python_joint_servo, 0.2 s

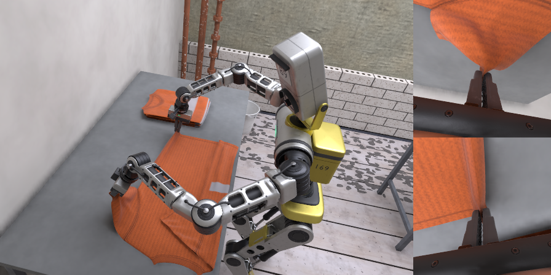R joints 94 38 -112 76 -86 68 -52, 549 -240 847, 10 0 -100, 100 1 10, 5. L joints 72 38 -68 72 57 -70 32, 646 260 900, 49 0 -87, 0 100 0, 4. Torso joints 378. Base. Camera 252 906 1778, 10 -77 -63, -97 -20 10
right.servo_j([1.638, 0.657, -1.947, 1.332, -1.496, 1.179, -0.915])
right.gripper.move(0.005)
left.servo_j([1.248, 0.657, -1.179, 1.254, 1.002, -1.228, 0.563])
left.gripper.move(0.004)
torso.move(0.378)
base.move(0.000, 0.000, 0.000)

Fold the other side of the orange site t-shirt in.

right.servo_j([1.659, 0.700, -1.952, 1.413, -1.530, 1.158, -0.870])
right.gripper.move(0.000)
left.servo_j([1.257, 0.716, -1.163, 1.373, 1.013, -1.290, 0.606])
left.gripper.move(0.006)
